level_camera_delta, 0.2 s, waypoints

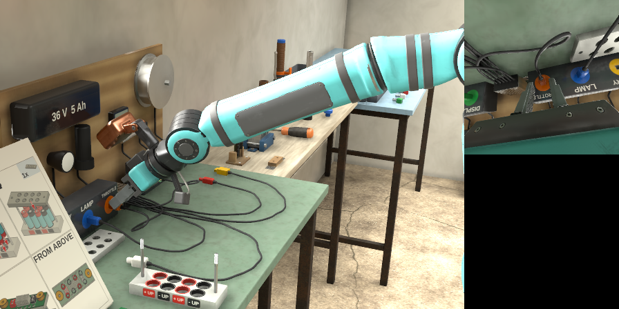R -214 534 1244, -65 71 26, -38 0 -93, 30. Camera 587, 1 33 95, 100 -3 0

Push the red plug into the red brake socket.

R531475525500501500500
